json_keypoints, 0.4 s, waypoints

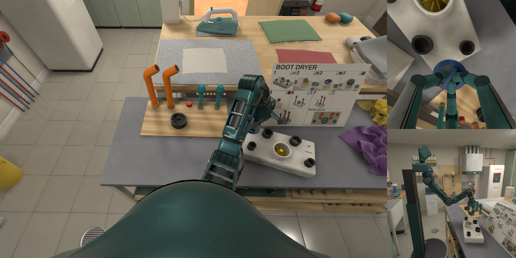R 516 -241 928, -2 1 -100, -20 98 2, 7, tips 0 -15 152, 9 5 150, -9 5 150. Base. Camera 100 1 1535, 55 0 -84, 1 -100 0
{"arm": {"points": [517.9, -242.5, 1047.8, 518.4, -254.0, 927.6, 512.9, -227.5, 928.1], "thumb": [0.0, -15.1, 152.2], "index": [8.8, 5.1, 149.7], "middle": [-8.8, 5.1, 149.6]}, "base": [0.0, 0.0, 0.000]}

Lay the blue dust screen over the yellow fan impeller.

{"arm": {"points": [447.9, -334.4, 1061.3, 449.1, -343.2, 941.2, 444.6, -323.7, 941.4], "thumb": [0.0, -6.8, 147.9], "index": [3.8, 2.3, 146.8], "middle": [-3.5, 2.5, 146.8]}}
